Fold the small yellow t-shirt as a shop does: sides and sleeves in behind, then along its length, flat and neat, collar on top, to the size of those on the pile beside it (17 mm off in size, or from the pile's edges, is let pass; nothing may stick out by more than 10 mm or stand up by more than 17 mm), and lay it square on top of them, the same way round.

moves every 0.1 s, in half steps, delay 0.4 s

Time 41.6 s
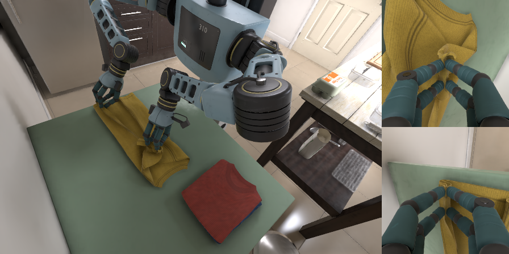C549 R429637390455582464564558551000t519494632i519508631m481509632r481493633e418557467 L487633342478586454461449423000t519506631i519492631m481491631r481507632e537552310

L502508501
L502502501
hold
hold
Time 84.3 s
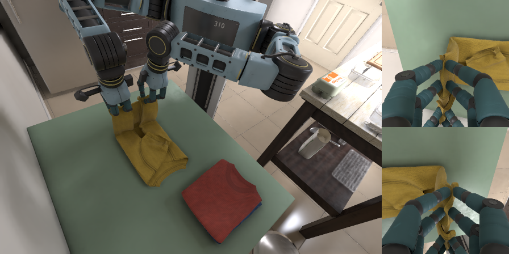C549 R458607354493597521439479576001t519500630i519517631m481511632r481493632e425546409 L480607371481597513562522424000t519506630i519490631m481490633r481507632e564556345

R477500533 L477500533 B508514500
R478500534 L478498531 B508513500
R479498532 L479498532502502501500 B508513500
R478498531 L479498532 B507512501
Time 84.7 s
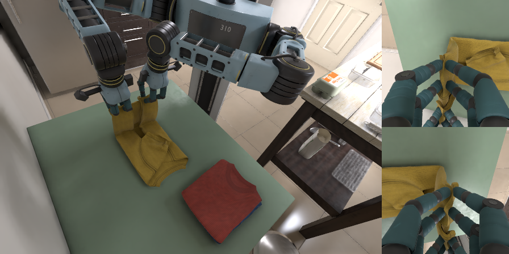C549 R458606354492597521439479576001t519500630i519517631m481511632r481493632e425546409 L479607372481597513562522424000t519506630i519490631m481490633r481507632e563555341

R479498530 L481498531 B507512500
R482498529 L482498529 B507511500
R483498528 L482498527 B506510500
R485498524 L485500524 B505509501
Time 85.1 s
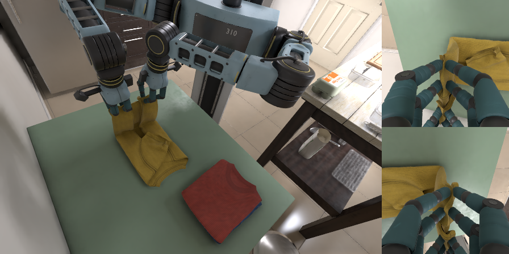C549 R458607354493597521439479576001t519500630i519517631m481511632r481493632e426546410 L479607372481597513561522424000t519506630i519490631m481490633r481507632e562555339

R485498524 L486500525 B505509500
R486498522 L487498521 B505509500
R488498519 L488498519 B505508500
R491500516e494494519 L490498518 B504507500
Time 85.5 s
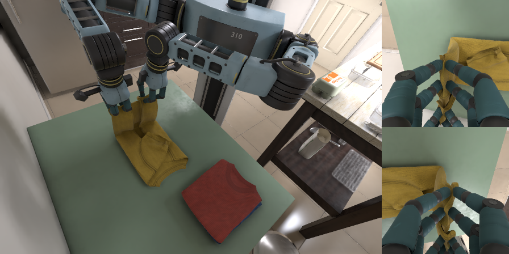C549 R457606354492597521439479576001t519500630i519517631m481511632r481493632e426547410 L479607372481597513561522424000t519506630i519490631m481490633r481507632e561555337

R491500516e495496514 L491500516 B504505500
R492498515 L492500515 B503505500
R494498513 L495500512 B502504500
R496498510 L498498509 B502503500
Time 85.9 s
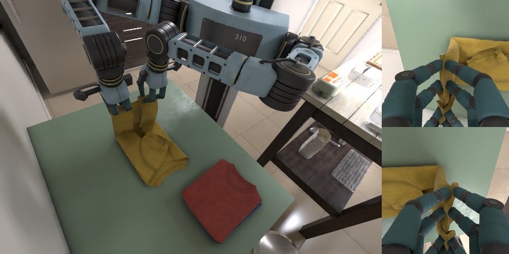C549 R457607354492597522439478576001t519500630i519517631m481511632r481493632e427547411 L479607372481597513561522424000t519506630i519490631m481490633r481507632e560555336

R499498507 L499498507
B501501500
hold
hold
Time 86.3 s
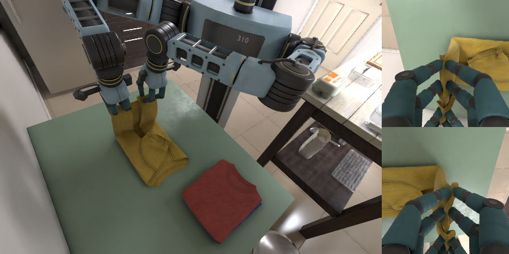C549 R457606355492597522439478576001t519500630i519517631m481511632r481493632e427547411 L479607372481597513561522424000t519506630i519490631m481490633r481507632e560555335

hold
R515496492 L515496492
R526494483500500503500 L527494484500500503500
R534496474502500504500 L534496474
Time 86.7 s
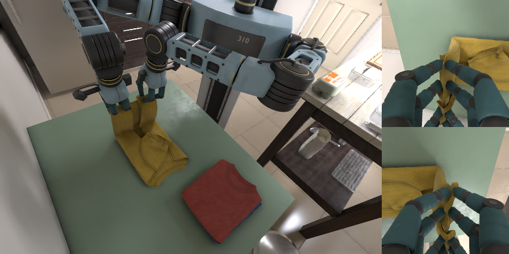C549 R457606355492597522439478576001t519500630i519517631m481511632r481493632e427547411 L479607372481597513561522424000t519506630i519490631m481490633r481507632e560555335

R535500467 L535500469502500504500
R535504464503500503500 L533504465503500503500
R533506462503500503500 L533506462503500503500
R534510461505500504500 L534510458504502501500
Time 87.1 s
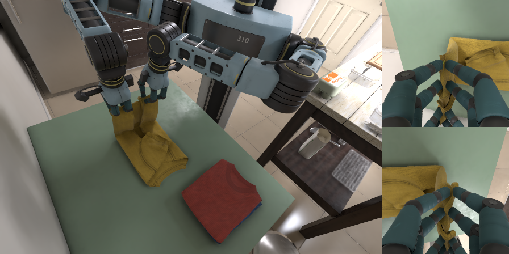C549 R460606352491597522439477576001t519500630i519517631m481511632r481493632e429546408 L482606369480597513561523424000t519506630i519490631m481490633r481507632e563554333

R537514458 L538512456506500502500
R540516455505500504500 L540516455506500502500
R540520455505500504500 L540520455505500504500
R540524455503500505500 L538526454505500504500
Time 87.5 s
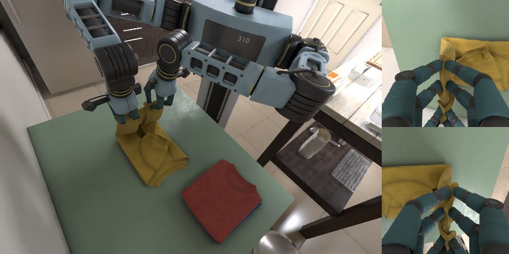C549 R466608345489596525440474575001t519500630i519517631m481511632r481493632e434546399 L488608363478596516560526424000t519506630i519490631m481490633r481507632e571556328

R538530456503500505500 L537530455505500504500
R535534457503500505500 L537532458505500504500
R533536460505500504500 L536536459505500504500
R532538464505500504500r500537471 L533538462505500504500
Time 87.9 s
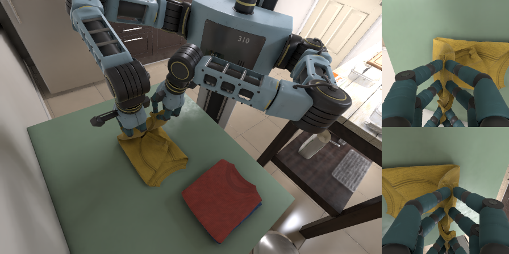C549 R472611337487595528440470574001t519500630i519517631m481511632r481493632e440547388 L494612355476595519560530425000t519506630i519490631m481490633r481507632e580559324

R529542467505500504500 L530542465505500504500
R526544470505500504500 L526544470506500505500
R524544473503500505500 L522546474
R520544477503500505500 L520544477505500504500
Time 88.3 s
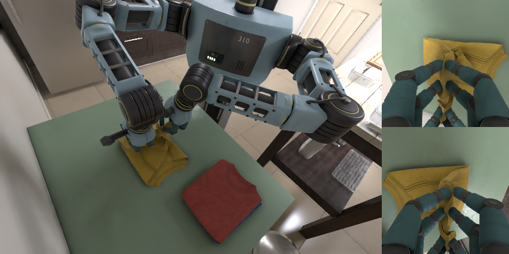C549 R477617331485594531441466574001t519500630i519517631m481511632r481493632e449551380 L499617348474594521559533426000t519506630i519490631m481490633r481507632e588564322

R516544482 L516544482505500504500
R512542486503500503500 L513542488505500504500
R509540492503500503500 L511540491505500504500
R507536495503500503500 L508538494
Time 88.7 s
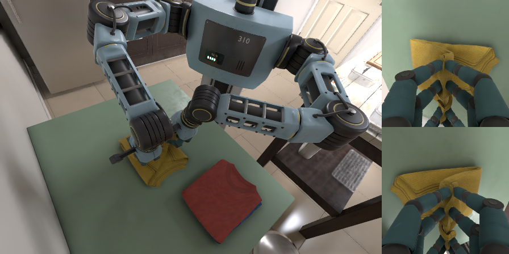C549 R481625326482592534442462572001t519501630i519517631m481511632r481493632e456556373 L503625343471593524558537427000t519506630i519490631m481490633r481507631e595569321

R505534497503500503500 L505534494503500503500
R504530498502500504500 L504530498503500503500
R503526500 L503524500
R502516501 L502516501
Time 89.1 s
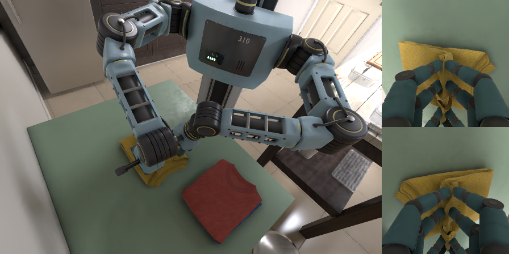C549 R483632323481591536443460571001t519501630i519518631m481511632r481493632e461561370 L505632341470591527557540428000t519506630i519490631m481490633r481507631e598573322

hold
R500502503500500500500
hold
hold
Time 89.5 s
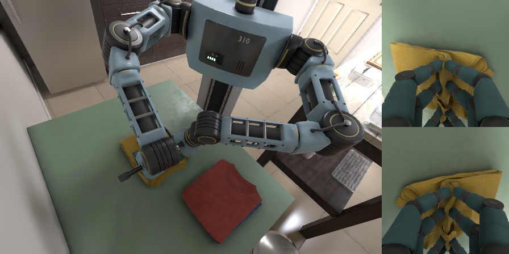C549 R483637323479591537443458571001t519501630i519518631m481511632r481493632e464563369 L505637340468591528556542429000t519506630i519490631m481490633r481507631e598576322

L502500501502500501500
hold
hold
hold
R500498503t500518488i500467481m500463475r500533476 L500496503t500479487i500533477m500537474r500467476
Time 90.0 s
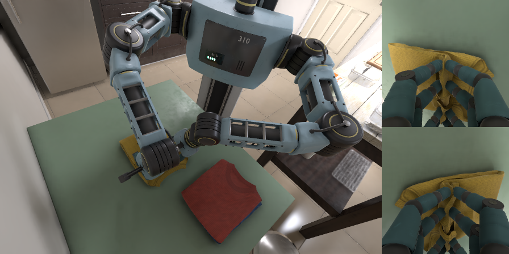C549 R483637323479591537443458571001t519501630i519518631m481511632r481493632e464564369 L505637340468590529556542429000t519506630i519490631m481490633r481507631e598576322

R502496501t500501497i500482492m500482489r500514490 Lt500495495i500515490m500518488r500486490
R502494501t500480501i500502499m500506497r500489498 L502494501t500514500i500492498m500493497r500511498
R502492501t500474502i500510501m500516499r500480500 L502492501500498500500t500520501i500483500m500484498r500520500
R502492501502500501500t500474501i500514502m500519500r500478500 L503490500t500521502i500479501m500481499r500522501
R503490500t500486501i500511502m500514501r500485501 L503490500t500512501i500486501m500486500r500515501
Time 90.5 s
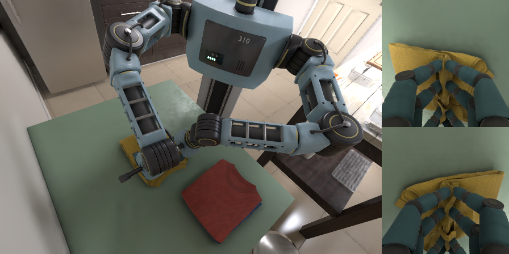C549 R483637323479591537443458571001t519500629i519517630m481511632r481493631e464564369 L505637340468590529556543429000t519507630i519490631m481489633r481507631e599576322

R504486498498500499500t500496500i500504500m500505500r500494500 L503488497497500497500t500503500i500494500m500494500r500506500
R503482497494500495500t500501500 L503484497494500495500i500499500r500501500
R503478497489500491500r500501500 L505478497489500491500m500501500r500499500
R504474495486500488500e474478514 L505474497485500490500
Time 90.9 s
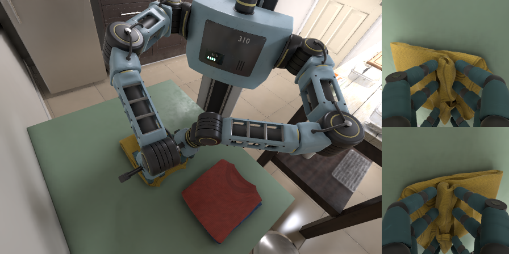C549 R484636323479590537444457571038t519472631i519526631m481527631r481473631e465563369 L506635340468590529557543430038t519528631i519474631m481474630r481527631e599576322

R505474497482500487500e469472518 L505476497482500487500
R504478498481500486500 L503480497481500486500
R502484501479500484500 L501484498480500483500
R500488503480500483500 L500488503480500483500
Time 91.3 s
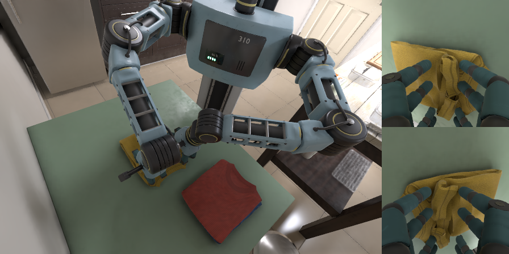C549 R484633322482592534442462572038t519473631i519527631m481527631r481472631e462561370 L506633339471592525558538428039t519527631i519472631m481472630r481528631e598572321

R499492504480500483500 L499492504480500483500
R498492506479500484500 L498494506480500483500
R498492506479500484500 L498492506479500482500
R496492507478500483500 L498492506478500483500
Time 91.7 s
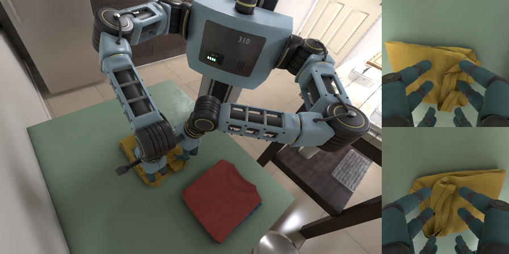C549 R485630321491597522439478576038t519473631i519527631m481527631r481473631e455557374 L507629338480597513561523424039t519527631i519472631m481473630r481527631e593567321

R496494507476500482500 L496494507476500482500
R495496509476500482500 L495496509476500479500
R494498510473500482500 L492496509476500479500
R492498512473500482500 L492496512474500478500
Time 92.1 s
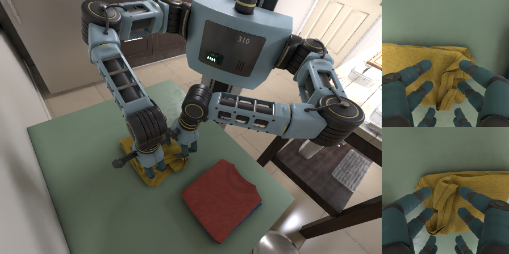C549 R485628321501600509438493578038t519473631i519527631m481527631r481473631e447556380 L507628339491600501563507422039t519527631i519472631m481473630r481527631e586563322

R491498513472502481500 L491498513474500478500
R492498515472502481500 L491500513474500478500
R494498510481500486500 L494500510482500484500
hold
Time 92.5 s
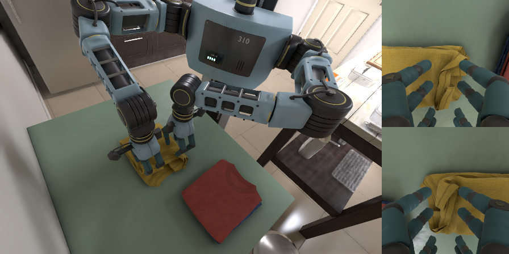C549 R484628322510599496438509578038t519473631i519527631m481527631r481473631e438557389 L506628339502599489562490423039t519527631i519472631m481473630r481527631e576560325

R502500501497500497500
hold
hold
hold
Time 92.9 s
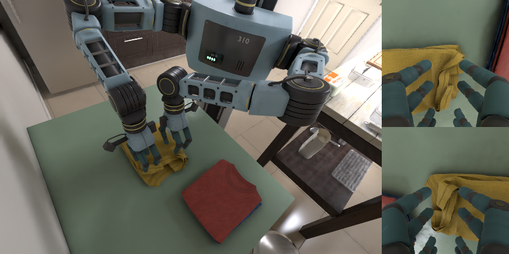C549 R482628324520596482440527575038t519473631i519527631m481527631r481473631e432558397 L504628341513596476560473425039t519527631i519472631m481473630r481527631e567558330

hold
hold
L504500501
L506500500
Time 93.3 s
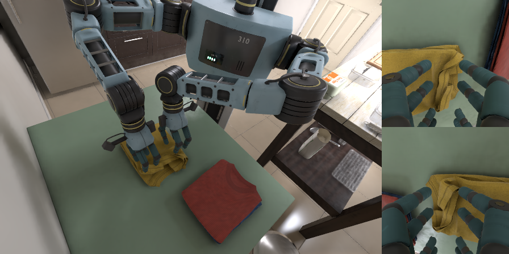C549 R482628323520596481440528575038t519473631i519527631m481527631r481473631e432559397 L504628341514596476560473425039t519527631i519472631m481473630r481527631e567558330

R503498503
hold
hold
hold
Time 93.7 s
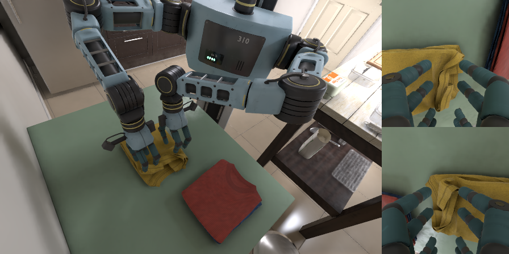C549 R482628323520596481440528575038t519473631i519527631m481527631r481473631e432559397 L504628341514596476560473425039t519527631i519472631m481473630r481527631e567558330

R500510506497500497500 L499508504495500496500
R499518510491500495500 L495518509492500493500
R499524513490500494500 L494524510491500492500
R501524511491500495500 L494524510492500493500
R502522507 L498522506
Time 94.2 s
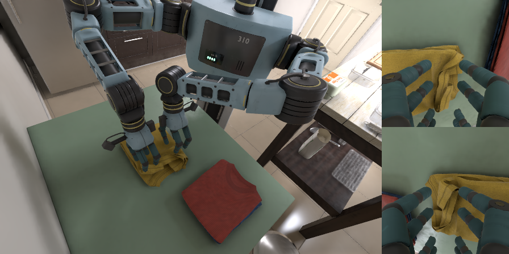C549 R482628324521596481440528575038t519473631i519527631m481527631r481473631e432559398 L505628341514596475560472425039t519527631i519472631m481473630r481527631e567558330

R503522503 L502522501
R503520500 L504520501
R503518500 L504518501500500500500
R502514501 L503514500
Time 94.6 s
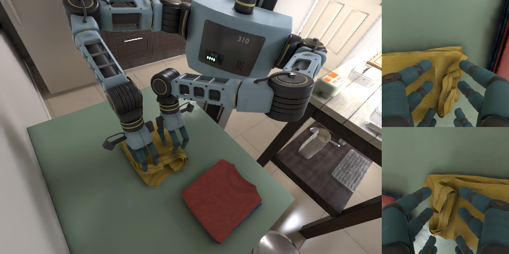C549 R482633325524594476441534574038t519473631i519527631m481527631r481473631e430561401 L503633342519594471559466427039t519527631i519472631m481473630r481527631e562560333

R503510503 L503510500
R504504501
R505502497 L505502497
R508500494 L508500494
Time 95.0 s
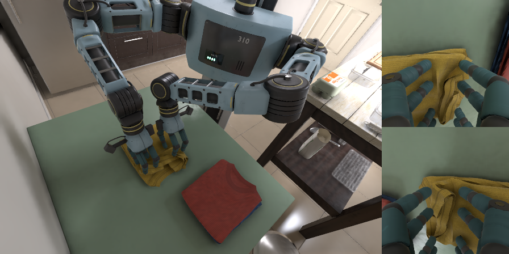C549 R482636325524594476441534574038t519473631i519527631m481527631r481473631e430563401 L503636342519594471559466427039t519527631i519472631m481473630r481527631e562562333

R509500492 L509500492
R511500491 L511500491
R512500489 L512500489
R515498486 L515498486
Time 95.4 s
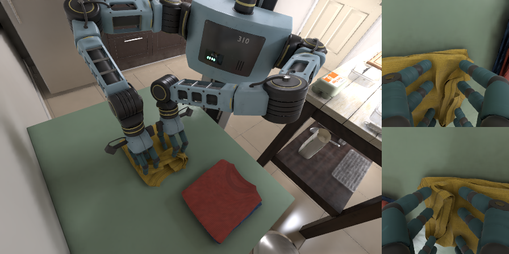C549 R483637324524594476441534574038t519473631i519527631m481527631r481473631e430563400 L504637341519594471559466427039t519527631i519472631m481473630r481527631e562562333

R516498485 L516498485
R515498483 L517500483
R516500482 L517500483
R517500483 L516500482
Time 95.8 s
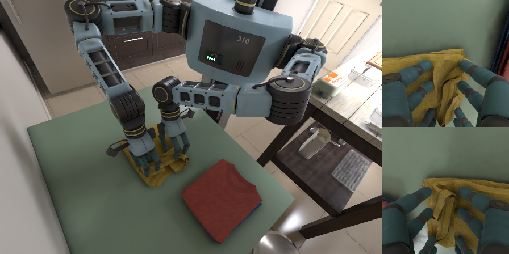C549 R485637322524594476441534574038t519473631i519527631m481527631r481473631e432563398 L506637339519594471559466427039t519527631i519472631m481473630r481527631e564562331

R519500482 L516500482
R519498482 L517500480
R516498482 L519498482
R516498482 L517498483
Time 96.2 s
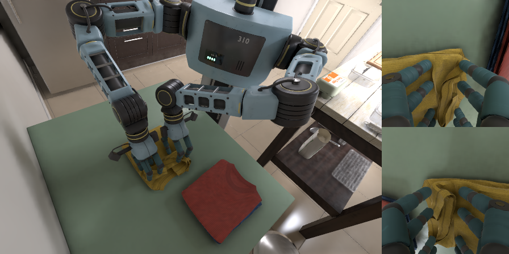C549 R487637319524594476441533574038t519473631i519527631m481527631r481473631e434564394 L508637336519594471559466427039t519527631i519472631m481473630r481527631e567561330

R516498485 L517498483
R516500485 L516500485
R515498486 L513498485
R515496486 L513496485502500501500
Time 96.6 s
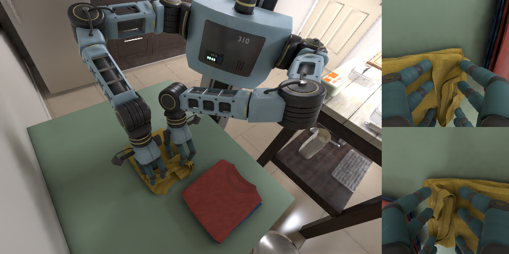C549 R489637316524594476441533574038t519473631i519527631m481527631r481473631e436564391 L511637333519594471559466427039t519527631i519472631m481473630r481527631e570561328

R515490486502500501500 L513492488503500503500
R513486488505500504500 L513486488505500504500
R511482491508500507500 L512482489508500507500
R508480494509500508500 L508480494509500508500
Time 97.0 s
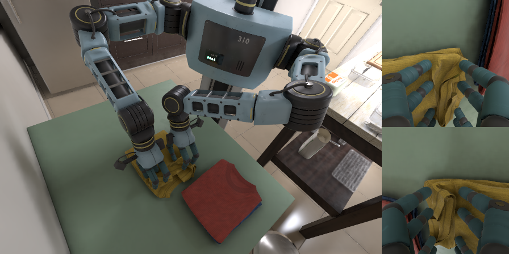C549 R491637313524594476441533574038t519473631i519527631m481527631r481473631e438564388 L513637330519594471559466427039t519527631i519472631m481473630r481527631e572560327

R504480498509500508500 L504482498509500508500
R502482501511500509500 L502482501511500509500
R499482504512500511500 L498482506511500509500
R496482507514500512500e520478483 L496482507513500509500
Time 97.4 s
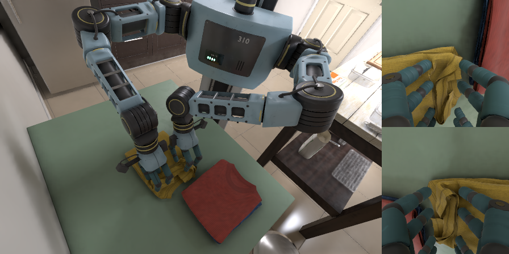C549 R493634311521596481440528575038t519473631i519527631m481527631r481473631e441563385 L515634329515596476560472425039t519527631i519472631m481473630r481527631e577559325

R494482510514500512500 L494482510515500510500e518496495
R490480515515500513500 L492482515516500512500
R490482518515500513500 L490482518515500513500
R492486515 L492488515511500509500
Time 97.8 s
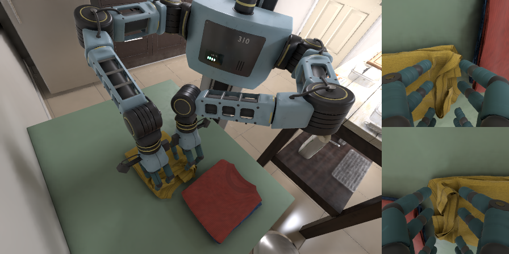C549 R493632312516598486439520577038t519473631i519527631m481527631r481473631e444560382 L514631329510598481561479424039t519527631i519472631m481473630r481527631e581559324

R495492509506500505500 L496492507
hold
hold
hold
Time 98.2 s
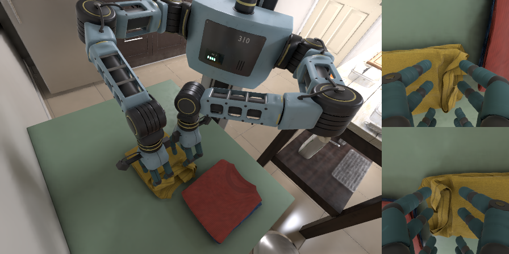C549 R491629314509599494438510578038t519473631i519527631m481527631r481473631e446556381 L512629332504599490562490422039t519527631i519472631m481473630r481527631e584558323

R502500501494502495500 L492504512503502503500
R500500503488502489500 L483508522506502505500
R497502503483504485500 L476512530505504507500
R496502505482504484500 L475512531505504507500
R497502503482504484500 L476514530505504507500
